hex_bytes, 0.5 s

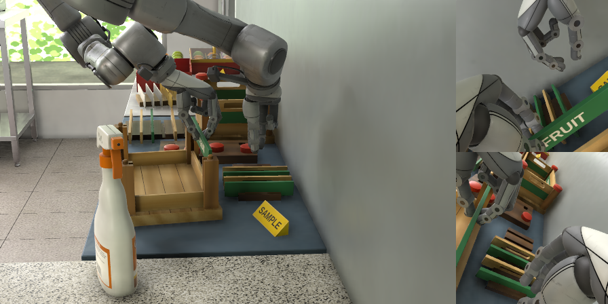R 60 389 1173, 0 100 0, 15 0 99, 13, tips 16 36 134, 26 65 135, 7 65 135, -11 44 71. L -56 396 1261, 9 100 2, -98 10 -18, 2, tips 17 -42 134, 26 -61 135, 7 -61 134, -11 -46 60. Base. Camera 1336, 0 33 94, 100 -1 0

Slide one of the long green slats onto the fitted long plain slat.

81392982379A800786E05800800800800800800800800800800800800802815922800800800FFE7F3802801800800800800800800800800800800800800
